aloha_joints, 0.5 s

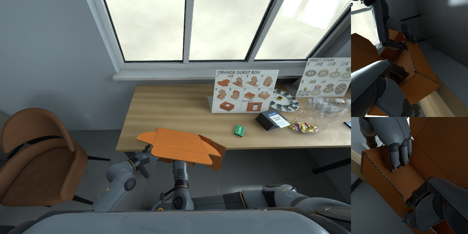R joints 17 31 -96 93 -65 -87 118, 365 -12 774, 68 0 -73, 73 1 68, 0, tips 17 38 123, 24 54 124, 6 50 123, -13 48 119. L joints -31 32 -29 130 40 -19 -108, 417 119 836, 92 -3 -39, 4 100 3, 46, tips 17 -21 124, 27 -85 125, 6 -82 125, -16 -80 121. Torso joints 690. Base. Head -1 50. Camera 125 -1 1441, 64 -1 -77, -1 -100 0
[-0.546, 0.560, -0.502, 2.267, 0.704, -0.324, -1.884, 0.47, 0.017, -0.021, 0.124, 0.027, -0.085, 0.125, 0.006, -0.082, 0.125, -0.016, -0.080, 0.121, 0.290, 0.544, -1.671, 1.632, -1.138, -1.526, 2.061, 0.00, 0.017, 0.038, 0.123, 0.024, 0.054, 0.124, 0.006, 0.050, 0.123, -0.013, 0.048, 0.119, 0.690, 0.000, 0.000, 0.000, -0.011, 0.875]

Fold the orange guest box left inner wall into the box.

[-0.668, 0.037, -0.509, 2.148, 0.085, -0.392, -1.784, 0.43, 0.017, -0.026, 0.124, 0.027, -0.086, 0.125, 0.006, -0.082, 0.125, -0.016, -0.080, 0.121, 0.297, 0.543, -1.666, 1.623, -1.127, -1.512, 2.062, 0.00, 0.020, 0.064, 0.111, 0.023, 0.039, 0.118, 0.006, 0.043, 0.120, -0.013, 0.049, 0.119, 0.689, 0.000, 0.000, 0.000, -0.011, 0.875]
